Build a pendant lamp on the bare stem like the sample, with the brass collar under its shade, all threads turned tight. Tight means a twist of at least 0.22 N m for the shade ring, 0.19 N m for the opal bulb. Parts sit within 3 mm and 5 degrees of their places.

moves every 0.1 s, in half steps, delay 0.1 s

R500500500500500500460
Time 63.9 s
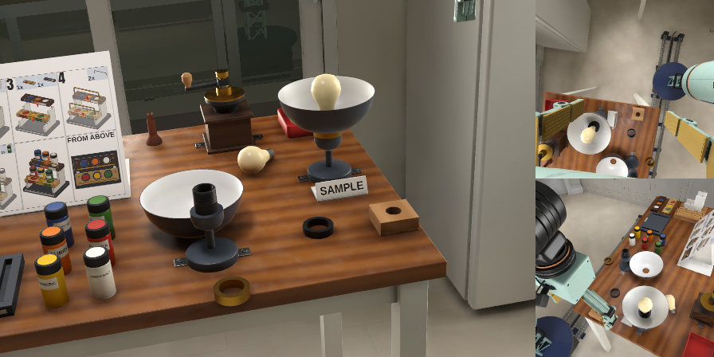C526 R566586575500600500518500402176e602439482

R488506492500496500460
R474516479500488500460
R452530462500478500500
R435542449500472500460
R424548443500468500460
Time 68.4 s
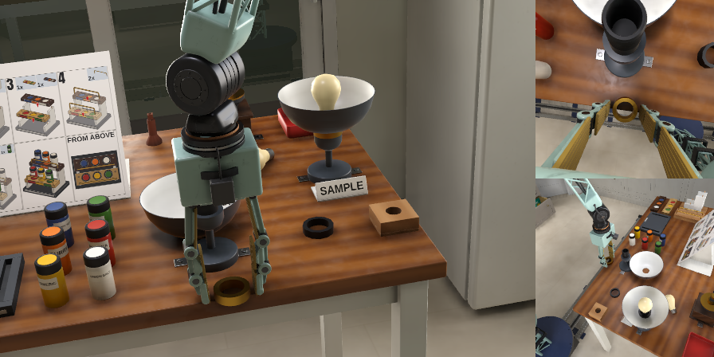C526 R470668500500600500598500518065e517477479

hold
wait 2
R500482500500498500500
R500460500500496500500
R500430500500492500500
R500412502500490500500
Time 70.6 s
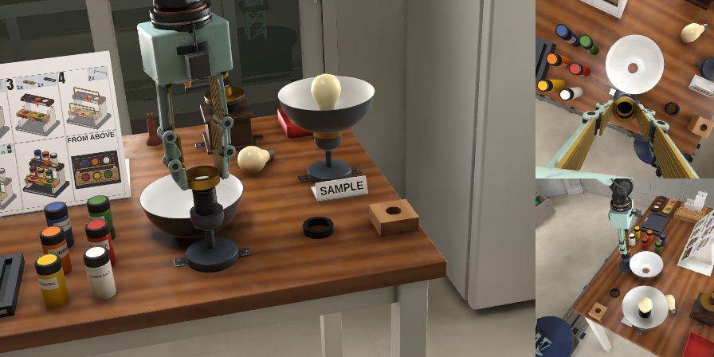C526 R461631528500600500590500543057e534465485

hold
R500500500
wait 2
R500506500
R502514500
R502520500
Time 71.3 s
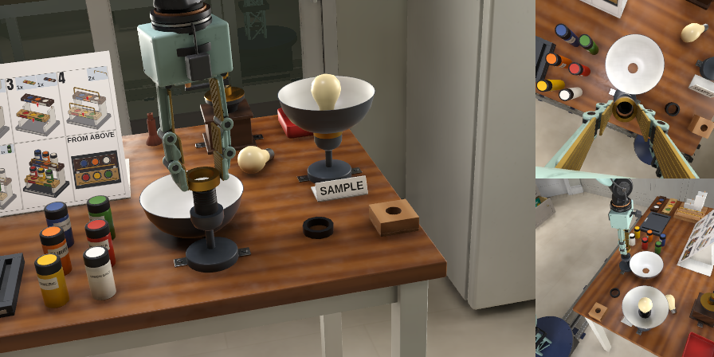C526 R461632528500600500590500543057e534466485

R500520500
R500526502
R500534500
R500536500
R500530500
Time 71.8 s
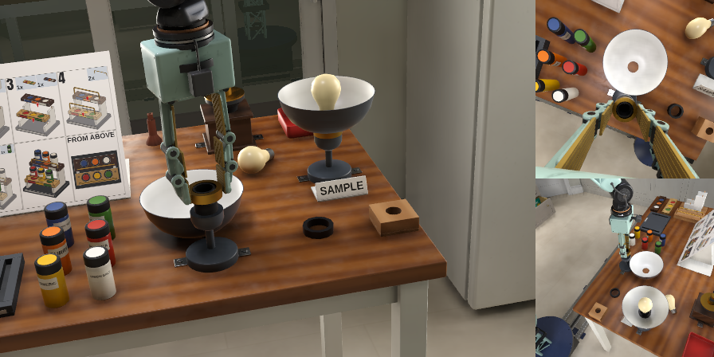C526 R461639528500600500590500543057e531469487

R500524500
R500516500
R500508500
hold
hold
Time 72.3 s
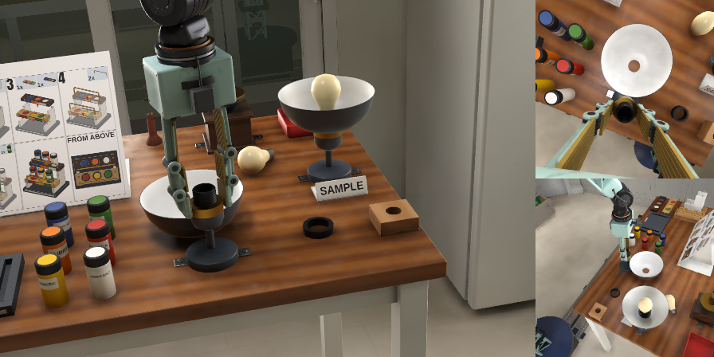C526 R461644528500600500590500543057e528471488

R502504500500500500519
hold
hold
R500500500
hold
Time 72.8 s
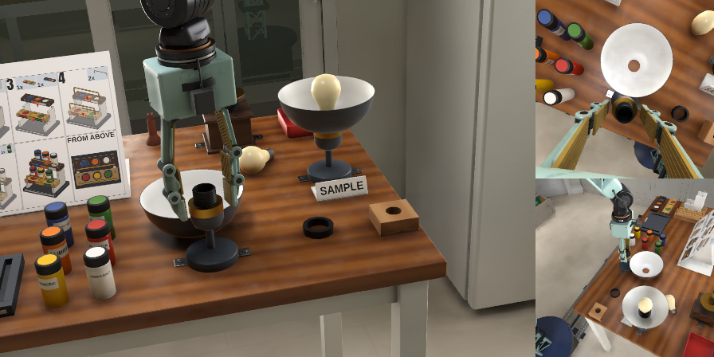C526 R461645528500600500590500543076e528472488

hold
R500490500500496500500
R500472500504492497500
R496452501507486495500
R486438503511478492500
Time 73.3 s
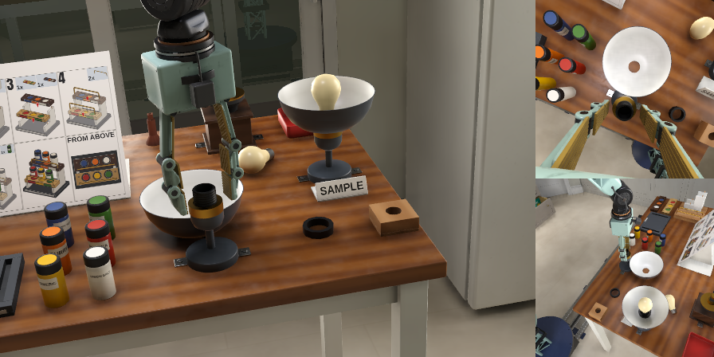C526 R461641528501600502588498547076e529470487

R474442505512474488462
R459458508514472487500
R441492511513472485500
R429520513513472485500
R423540514512474486500
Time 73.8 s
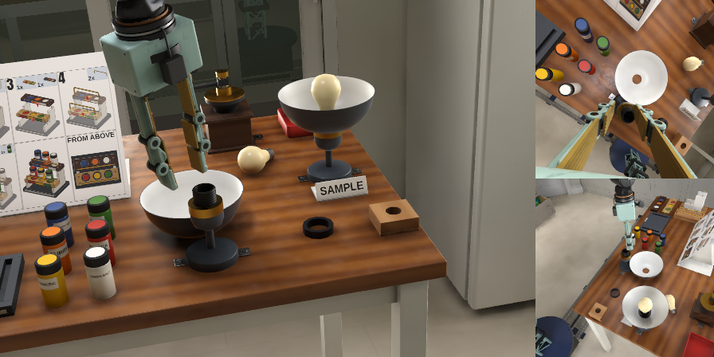C526 R451631530509599513574484565042e526470480

R428552516512476486500
R442556517510478488500
R460554516511480492500
R480542512507484495500
R493530507506490499500
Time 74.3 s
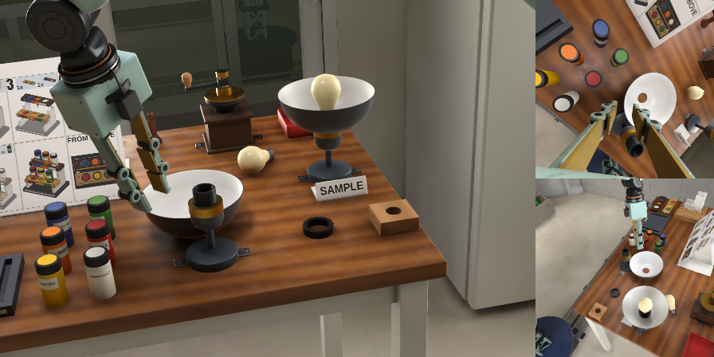C526 R436643534518596523557471577038e507487480

R499520504504494499500
hold
R500502500
hold
hold
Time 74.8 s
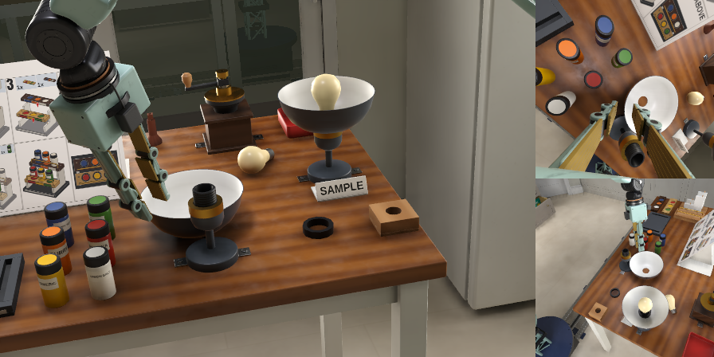C526 R436647534518595526554468578038e504490480

hold
R503520506
R506538511
R509550515
R510546512
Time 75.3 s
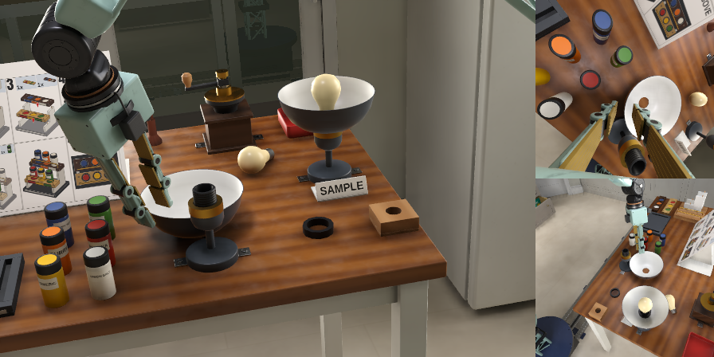C526 R437652536518595526554468578038e503492481

R508536509
R505524505500500500462
R502510502
R500506502
hold
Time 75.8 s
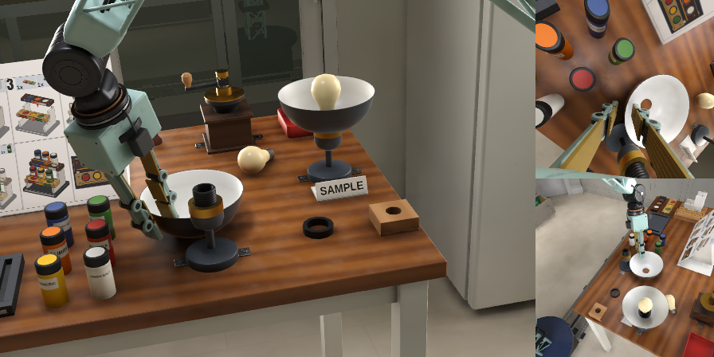C526 R438659538518595526554469578029e501496484

hold
hold
hold
hold
hold
R493482503
